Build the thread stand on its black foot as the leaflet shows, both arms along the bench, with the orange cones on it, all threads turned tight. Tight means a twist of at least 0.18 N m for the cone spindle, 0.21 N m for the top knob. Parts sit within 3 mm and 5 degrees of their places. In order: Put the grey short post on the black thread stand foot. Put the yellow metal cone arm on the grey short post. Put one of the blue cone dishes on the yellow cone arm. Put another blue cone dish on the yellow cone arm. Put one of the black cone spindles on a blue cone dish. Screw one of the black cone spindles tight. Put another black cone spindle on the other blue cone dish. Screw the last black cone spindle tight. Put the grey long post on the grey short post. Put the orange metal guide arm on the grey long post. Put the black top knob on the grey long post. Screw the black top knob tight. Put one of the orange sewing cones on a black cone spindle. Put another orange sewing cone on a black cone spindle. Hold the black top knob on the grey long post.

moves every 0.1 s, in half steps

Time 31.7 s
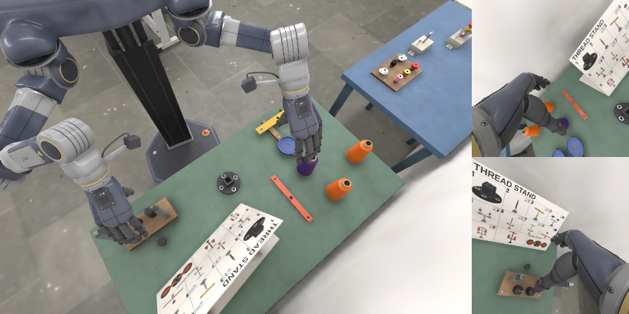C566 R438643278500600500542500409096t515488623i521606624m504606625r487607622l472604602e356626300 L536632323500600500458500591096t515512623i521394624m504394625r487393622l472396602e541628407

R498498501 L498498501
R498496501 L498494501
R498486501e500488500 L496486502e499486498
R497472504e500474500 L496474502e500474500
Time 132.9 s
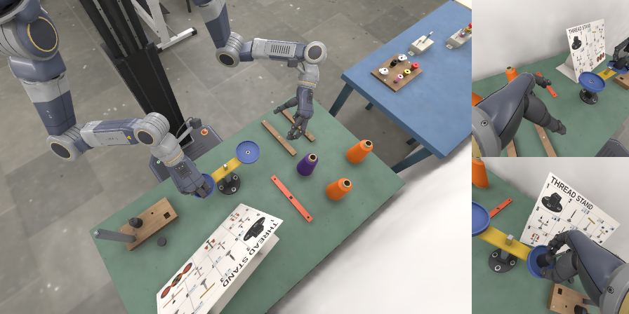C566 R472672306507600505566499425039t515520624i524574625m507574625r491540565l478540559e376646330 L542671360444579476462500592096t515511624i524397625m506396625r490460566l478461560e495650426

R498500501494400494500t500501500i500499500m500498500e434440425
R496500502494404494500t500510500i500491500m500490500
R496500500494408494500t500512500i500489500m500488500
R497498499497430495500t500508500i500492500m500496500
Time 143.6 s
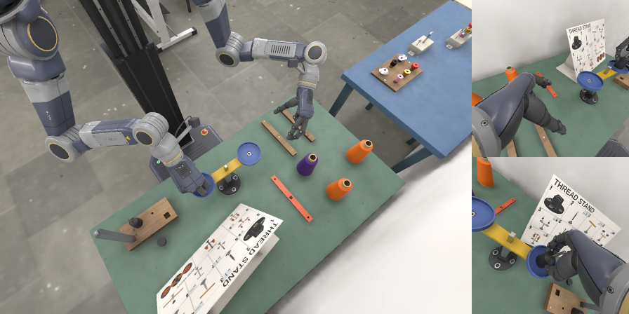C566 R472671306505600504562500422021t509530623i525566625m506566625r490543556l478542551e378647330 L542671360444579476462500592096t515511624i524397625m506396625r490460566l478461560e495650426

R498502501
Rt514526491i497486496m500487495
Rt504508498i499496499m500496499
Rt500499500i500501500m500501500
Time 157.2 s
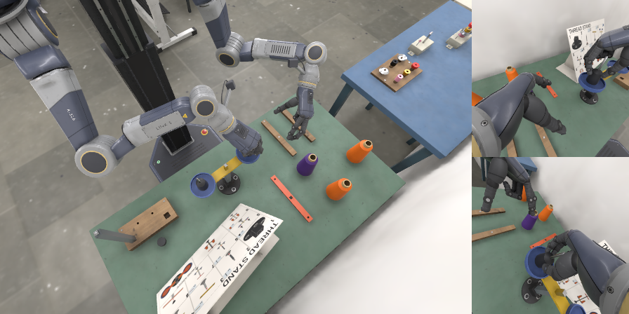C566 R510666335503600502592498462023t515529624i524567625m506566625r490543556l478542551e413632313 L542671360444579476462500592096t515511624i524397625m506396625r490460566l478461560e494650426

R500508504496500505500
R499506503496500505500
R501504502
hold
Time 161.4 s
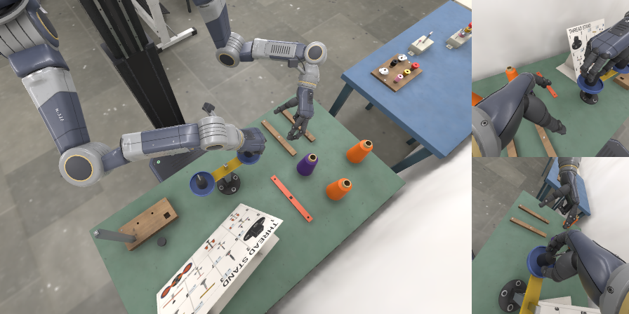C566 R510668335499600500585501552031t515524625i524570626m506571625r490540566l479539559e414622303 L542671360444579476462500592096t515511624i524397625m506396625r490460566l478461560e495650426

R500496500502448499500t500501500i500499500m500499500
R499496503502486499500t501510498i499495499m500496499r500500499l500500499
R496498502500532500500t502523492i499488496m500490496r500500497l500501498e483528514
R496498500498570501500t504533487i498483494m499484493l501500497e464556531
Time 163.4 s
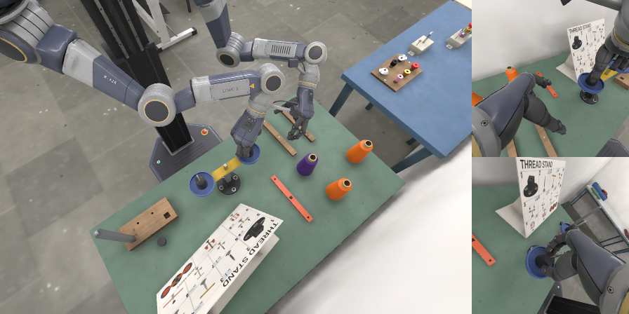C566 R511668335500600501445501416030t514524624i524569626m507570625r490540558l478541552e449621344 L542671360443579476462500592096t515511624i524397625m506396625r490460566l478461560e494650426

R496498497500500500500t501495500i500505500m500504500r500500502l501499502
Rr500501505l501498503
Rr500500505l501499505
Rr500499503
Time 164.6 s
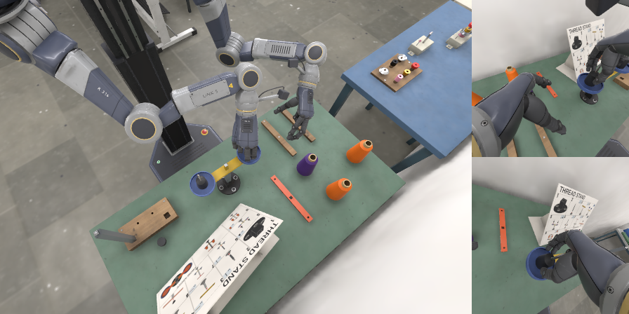C566 R511668335500600500509500400040t515519624i524574626m507574626r490540566l479539560e437630333 L542671360444579476462500592096t515511624i524397625m506396625r490460566l478461560e494650426

R496500502500392500500
R497500504501392502500e419522444
R498498501500392500500
R497498499502394499500e432502451
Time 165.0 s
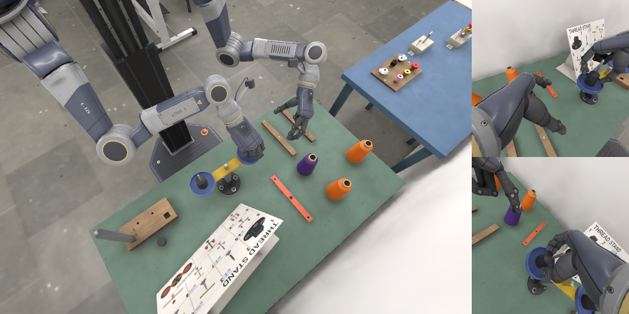C566 R511668335499600499580500440040t515519624i524574626m507574626r490540566l479539560e419635321 L542671360443579476462500592096t515511624i524397625m506396625r490460566l478461560e494650426

R497498499502396499500
R499496498502398499500
R499498498502402499500
R499498498502406499500t500505500i499494500m500494500
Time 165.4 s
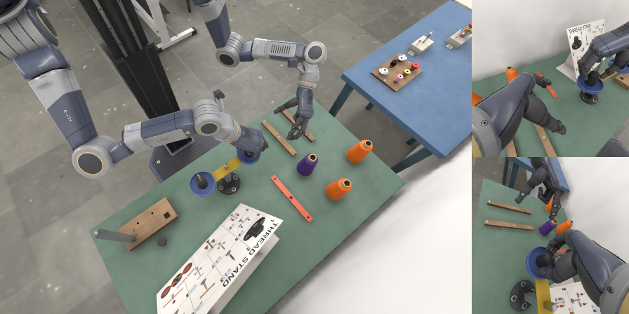C566 R511668335499600499600501505040t515519624i524574626m507574626r490540566l479539560e412631311 L542671360444579476462500592096t515511624i524397625m506396625r490460566l478461560e494650426

R499498498501406502500
R499498498501408502500t500505500i500494500m500494500
R500496500504440498500t500505500i500496500m500496500
Rt500503499m500498499
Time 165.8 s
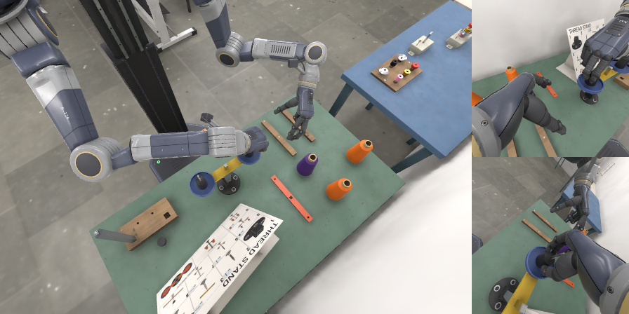C566 R511668335500600499573501569028t516524625i524568626m507567626r490540566l479539560e418624307 L542671360444579477462500592096t515511624i524397625m506396625r490460566l478461560e494650426

R497498499501528502500t501516496i499491498m499492497r500500498l500500498e487520509
R496498500499572503500t502528490i498486495m499487494r500500497l501500497
R496498500500592500500
R498496501499594498500t504525492i498487496r500500497l501501497
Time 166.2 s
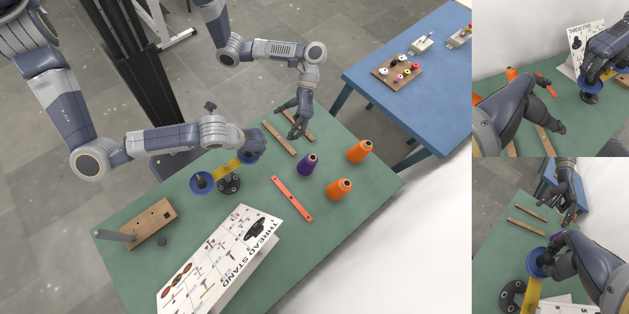C566 R511668335499600500595501532024t514527624i524566625m506566625r491540563l479539557e412630310 L542671360444579477462500592096t515511624i524397625m506396625r490460566l478461560e494650426

R498496501499596498500t504523493i498488497m500488496r500500497
R499498503499600498500t504521494i499489497m500489497l500500498
R501500502498604501500t503518495i499490497m500491497r499500497l500500498
R500500500498606501500t503515496i499492498m500492497l500500498
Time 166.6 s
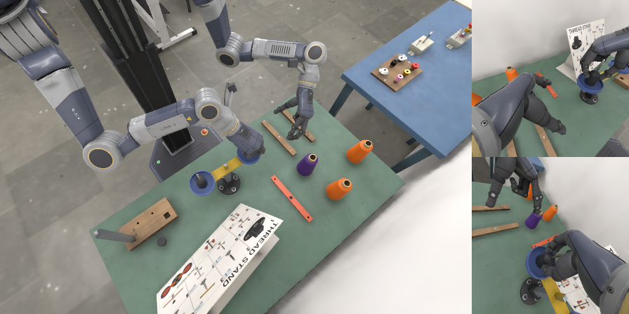C566 R511668335499600500591501458024t515526624i524566625m507566625r490540560l479540554e415636319 L542671360444579477462500592096t515511624i524397625m506396625r490460566l478461560e495650426

R498498501497608499500t502512497i498493498m500494498r500501497l500501498
R498498501497610499500t502510498i499495499m499495499r500501498l500501498e582478549
R498498501498610501500
R498496501498610501500m500495498r500501499l500501499
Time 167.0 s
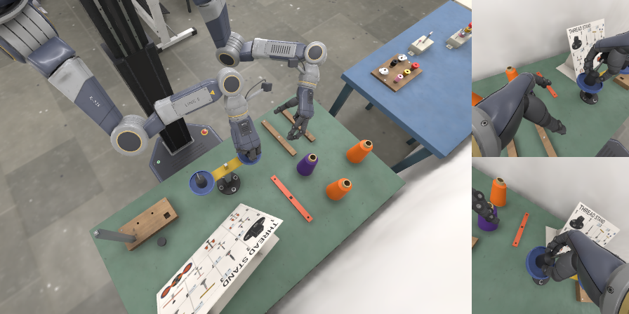C566 R511668335500600500530500405025t515526624i524566626m506566626r490541557l478541552e432633330 L542671360444579477462500592096t515511624i524397625m506396625r490460566l478461560e495650426

R496498502498608501500t502507499i499496499m500497499
R496498502500606500500t500502500i500499500m500499500
R496496505500598500500t500499500i500501500m500501500r500499501l500499501
R496496505498560501500t500498500i500502500m500502500
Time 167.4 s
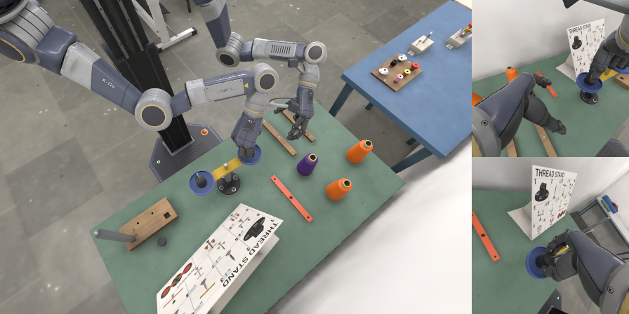C566 R512668335500600500460500408027t514525625i524567626m506566626r490542557l478542551e448623344 L542671360444579477462500592096t515511624i524397625m506396625r490460566l478461560e494650426

R496498502498512501500t501497500i500503500m500503500
R496498497500458500500t500496500i500505500m500505500e476522472
R496498497502416499500t500496500i500505500m500506500r500500503l501499503
R494500501502398499500r500499504l501499504
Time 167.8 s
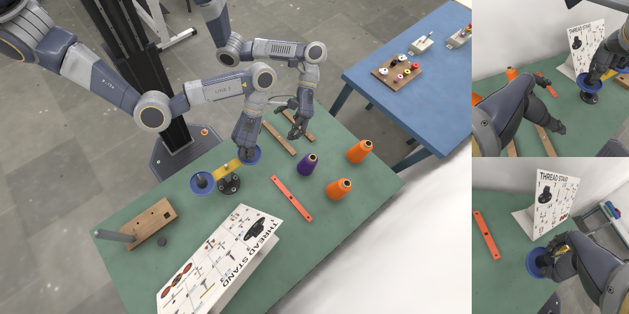C566 R512668335500600500476500403037t515521625i524572626m506572626r490541558l478540553e443626340 L542671360444579476462500592096t515511624i524397625m506396625r490460566l478461560e494650426

R496500502500394500500l500499503e427546437
R498500501498392501500r500500505l500500502
R498498501500392500500l500500502
R496498502500392500500e419520448
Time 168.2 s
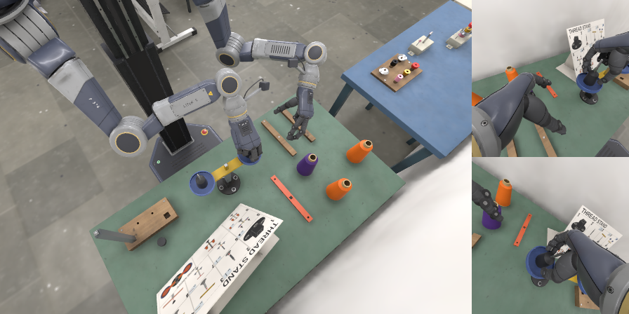C566 R511668335500600500555500417040t515519625i524574626m506574626r490540564l478539557e426636327 L542671360443579476462500592096t515511624i524397625m506396625r490460566l478461560e495650426

R496498502500392500500r500500502l500500502
R498498501502394499500
R497498499502396499500
R498498496500400500500l501500501e478472451
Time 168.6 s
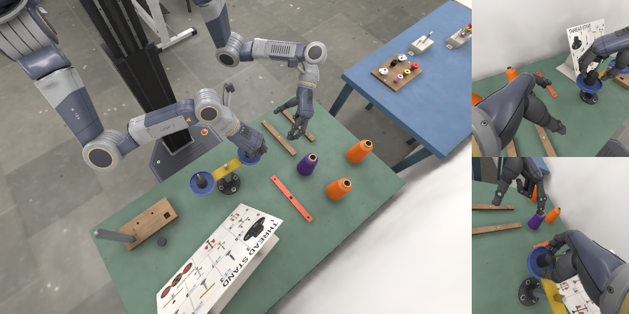C566 R511668335500600499599500484040t515519625i524574626m506574626r490540566l478539559e412636317 L542671360444579476462500592096t515511624i524397625m506396625r490460566l478461560e494650426

R499500498501404502500
R499500498503406501500t500506500i499493500m500494500
R498498496503408501500
R499496498502420499500t500506500i500493500m500493500
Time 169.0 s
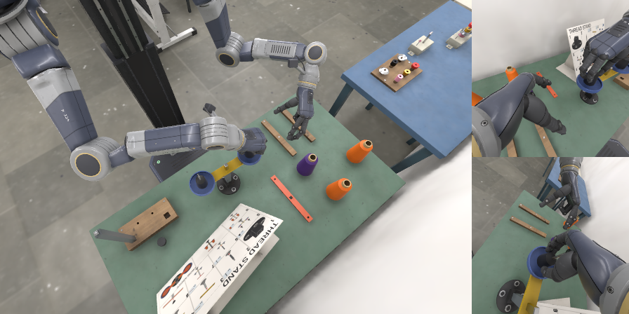C566 R511669335499600498584502554031t515524625i524569626m506570626r490540566l479539559e415627309 L542671360444579476462500592096t515511624i524397625m506396625r490460566l478461560e494650426

R500494500504454498500i500498499m500498499
Rt501510497i499494498m500494497r500500499l500500499
R498498501500498500500t502521494i499490497m500490496r500500497l500500497
Rt502524492i499488497m500489496
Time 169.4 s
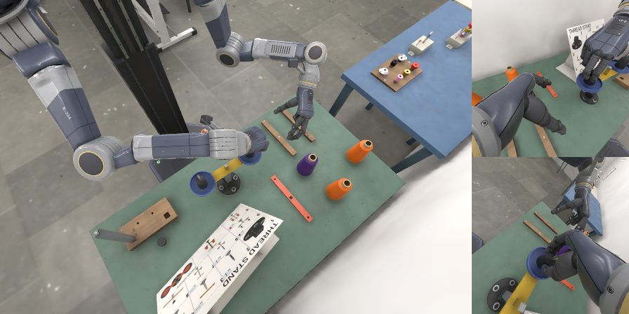C566 R511668335500600500572500570025t515526624i523565625m506567625r491540566l479539559e418625308 L542671360444579476462500592096t515511624i524397625m506396625r490460566l478461560e494650426

R498498501500512500500t502524492m499489496r500500497l501500497
R497500499500550500500t501523493r500500497e474534519
R496498500500584500500t502521493i498491497m500490496l500500498
R496496500500598500500t502518495i498492498m500491497r500500497l500500498
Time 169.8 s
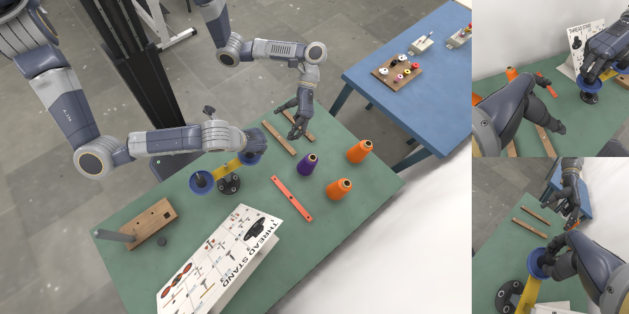C566 R511668335499600500591501541024t514527624i524564625m506567625r491540561l479540555e413631312 L542671360443579477462500592096t515511624i524397625m506396625r490460566l478461560e494650426

R498498501500600500500t503515496i499494498m500493498l500500498
R498498501499602498500t503513496r499500497l500501498
R498498501497604499500t502511497i499495498m500494498l500501498
R498498501498606501500i499495499r500501498
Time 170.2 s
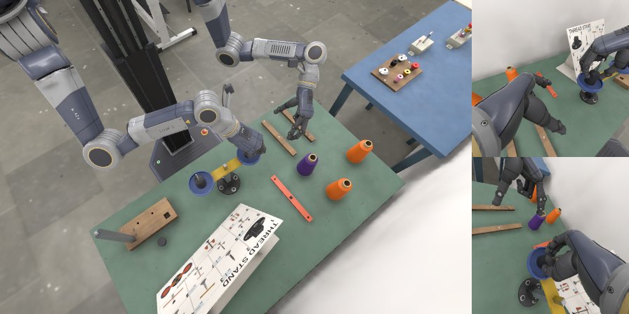C566 R511668335500600500594500466024t514526624i524564625m506567625r490540558l479540553e414638321 L542671360444579476462500592096t515511624i524397625m506396625r490460566l478461560e494650426

R498500501498608501500t502514497i499494499m500493498l500501499
R498500501498610501500t503518495i499492498m500492497l500501499e579480541
R496498500498610501500r499501499
R497498499497610499500m500491497
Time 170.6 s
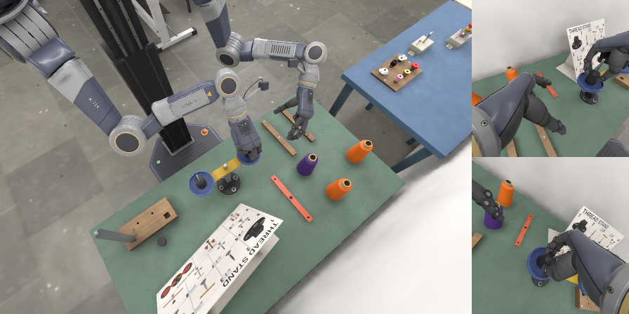C566 R511668335500600500538500408024t514527624i524564625m506567625r490541557l478541551e430635331 L542671360444579477462500592096t515511624i524397625m506396625r490460566l478461560e495650426

R496498502498610501500t502515496m500492498
R496498502498608501500t501507499i499497499m500496499
R496498502500604500500t500499500i500501500m499500500r501500500
R495498503500574500500t500498500i500502500m500502500
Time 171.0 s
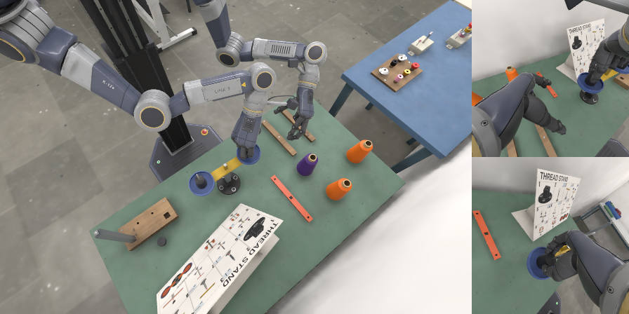C566 R512668335500600500457500410026t514526624i524565625m507568626r490541557l478542551e447624345 L542671360444579477462500592096t515511624i524397625m506396625r490460566l478461560e494650426

R495498503500532500500t500497500i500503500m500503500
R495498498500480500500t501497500i500504500m500504500e491508484
R496498497500430500500t501495500i500507500m500504500r500499502l500499501
R496500497500404500500t501497500r499499506l500498505
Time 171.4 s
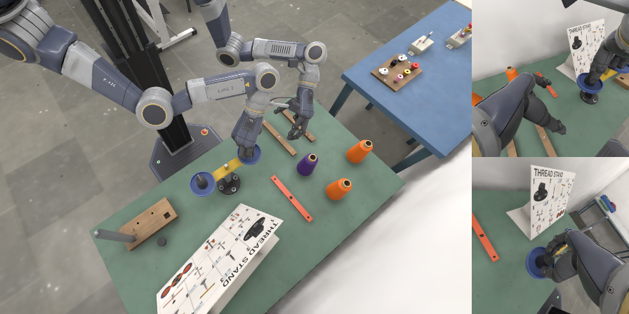C566 R512668335500600500468500405034t514522624i524570625m506572626r491541557l478541551e445626342 L542671360444579476462500592096t515511624i524397625m506396625r490460566l478461560e494650426

R496500500500394500500l500499504
R496500502500392500500i499501500l500499502e422542440
R498498501500392500500r500500502l500500502
R498498501500392500500r500500502
